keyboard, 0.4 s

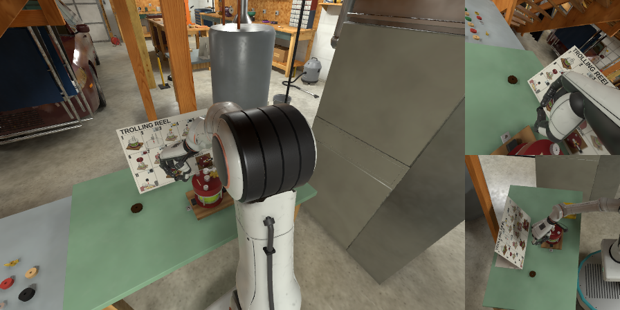R -228 592 575, -5 100 2, -89 -5 46, 1, tips 25 50 155, 26 80 157, 9 64 90, -14 60 80, -31 59 73. Base. Camera 722, 0 63 77, 100 0 0

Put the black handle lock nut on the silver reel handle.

> d66 r66 w3 e12 x1 ring 0 0 1
